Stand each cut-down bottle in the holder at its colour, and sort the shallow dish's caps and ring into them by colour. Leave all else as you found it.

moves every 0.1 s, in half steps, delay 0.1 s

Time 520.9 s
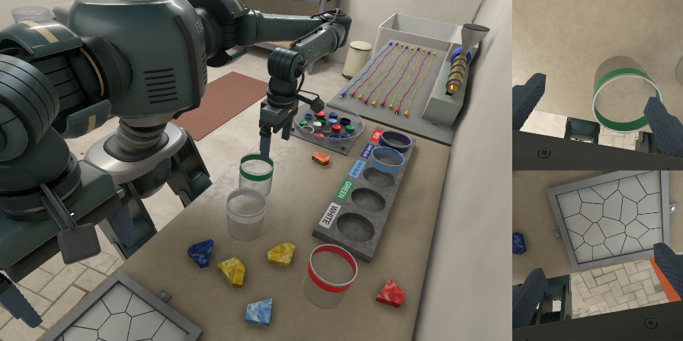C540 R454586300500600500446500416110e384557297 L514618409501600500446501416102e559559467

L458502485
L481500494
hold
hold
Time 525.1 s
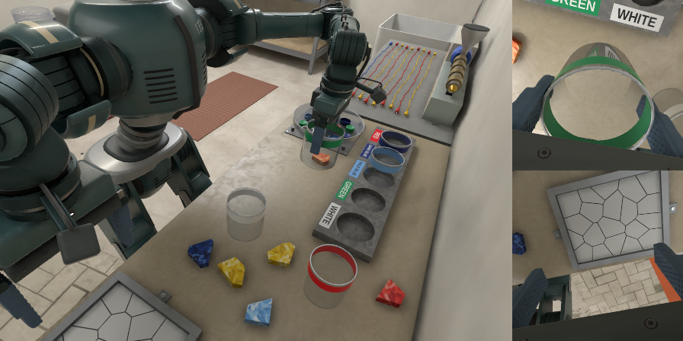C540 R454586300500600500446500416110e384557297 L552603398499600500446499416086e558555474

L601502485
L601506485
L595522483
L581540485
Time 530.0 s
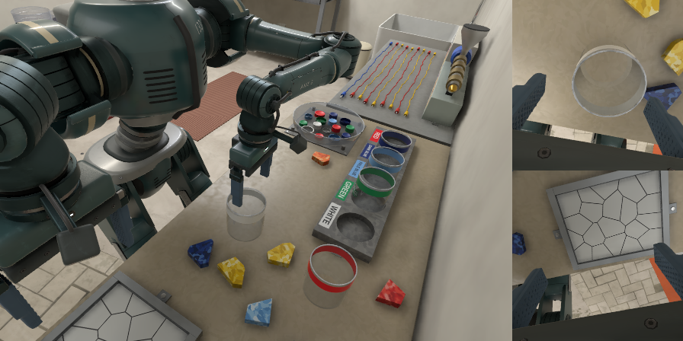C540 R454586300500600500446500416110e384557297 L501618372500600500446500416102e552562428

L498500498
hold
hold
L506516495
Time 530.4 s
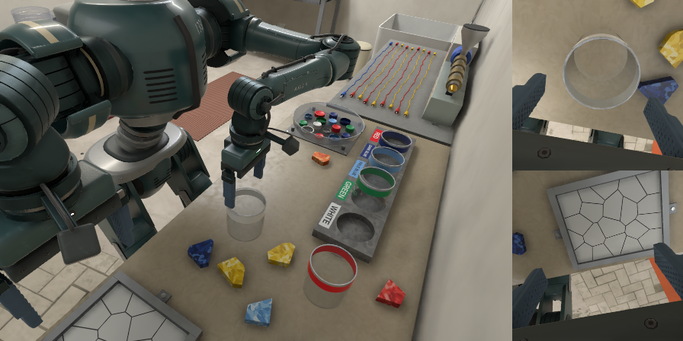C540 R454586300500600500446500416110e384557297 L500618372500600500446500416102e552562428

L511534489
L509554491
L504564496
L502558498
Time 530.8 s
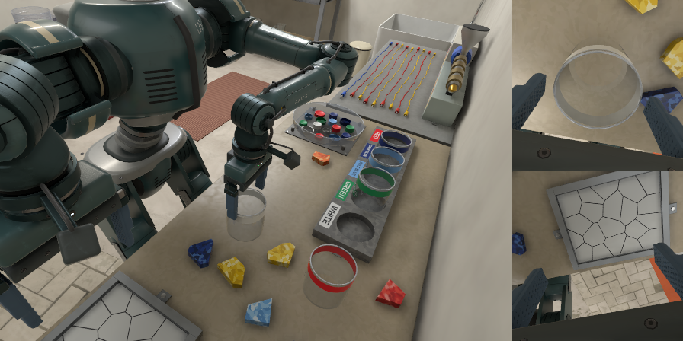C540 R454586300500600500446500416110e384557297 L502629370500600500446500416102e551568428

L502544500500500498500
L500524500
L500506500
hold
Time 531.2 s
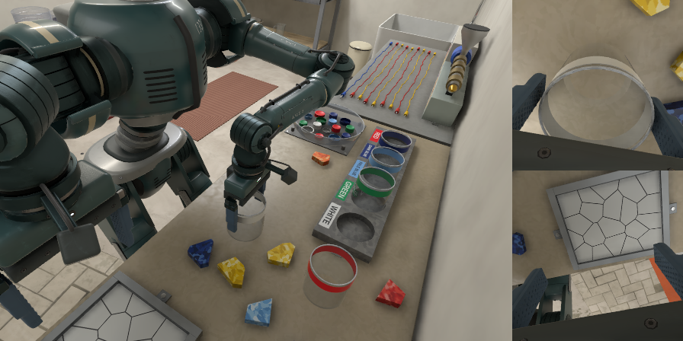C540 R454586300500600500446500416110e384557297 L502635370500600500446500416102e551571427

L500500500500500500481
L500500500
hold
hold
hold
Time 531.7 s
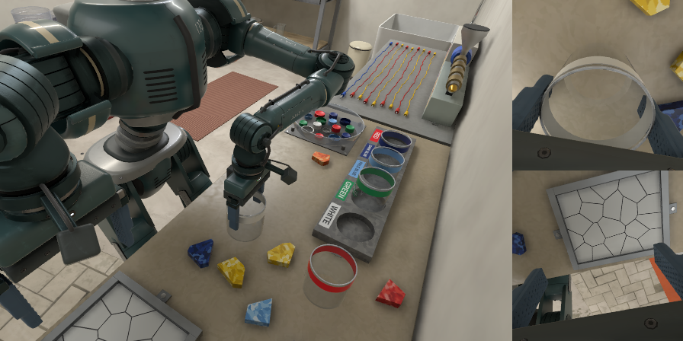C540 R454586300500600500446500416110e384557297 L502635370500600500446500416087e551571427

hold
L500496500
L500478500
L500462500e504474500
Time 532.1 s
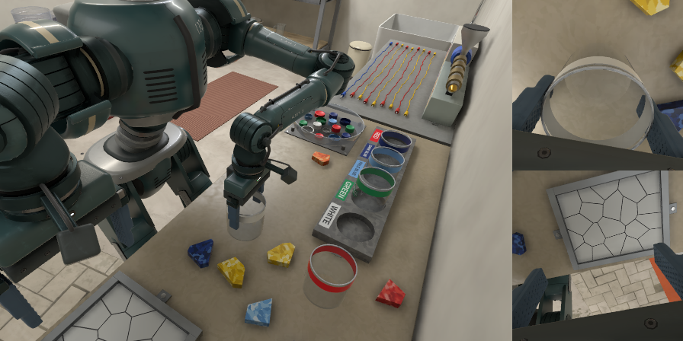C540 R454586300500600500446500416110e384557297 L502633370500600500446500416085e551570427

L500472500
hold
hold
hold
L500476500
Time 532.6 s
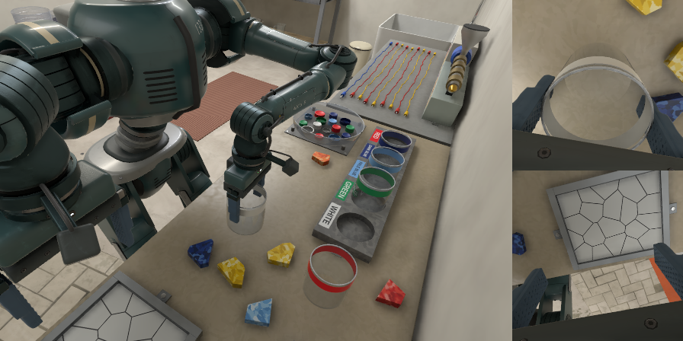C540 R454586300500600500446500416110e384557297 L502629370500600500446500416085e551568427

L500448500
L500422500
L506406499
L534412500
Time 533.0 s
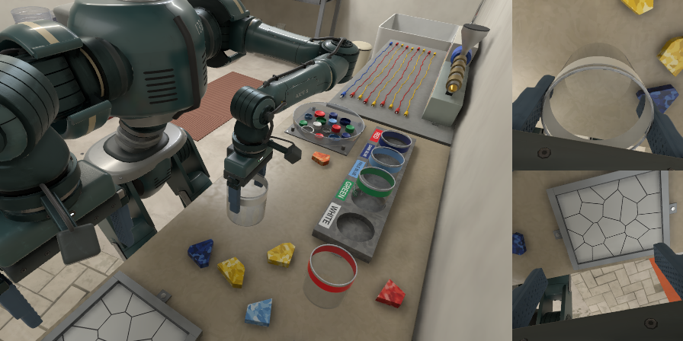C540 R454586300500600500446500416110e384557297 L502616370500600500446500416085e552560428

L564432501
L589460500500500502500
L600482499e517488548
L605496500
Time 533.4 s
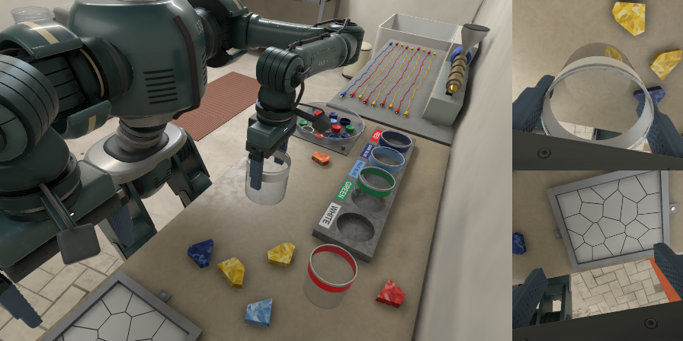C540 R454586300500600500446500416110e384557297 L517604370500600500446500416085e555555437

L607500500
L607500500
L606500498
L604502498
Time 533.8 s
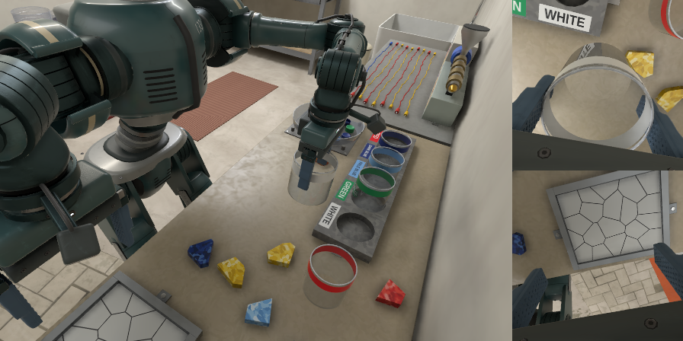C540 R454586300500600500446500416110e384557297 L541603370500600500446500416085e557555444

L605504500500500500500
L600518499
L588538498e500514496
L558564500e500522498
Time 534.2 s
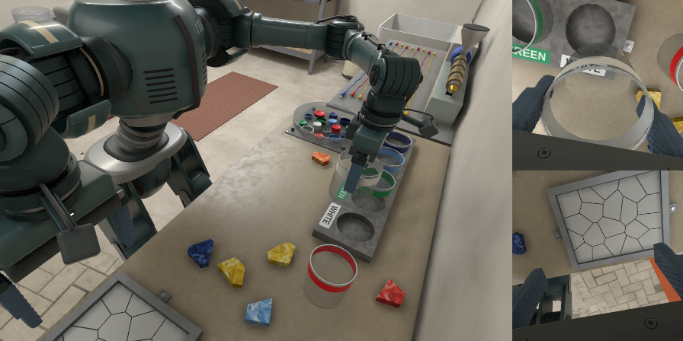C540 R454586300500600500446500416110e384557297 L563606370499600501446500416085e558558444

L526580499e500532498
L508576499
L502558498
L498532498
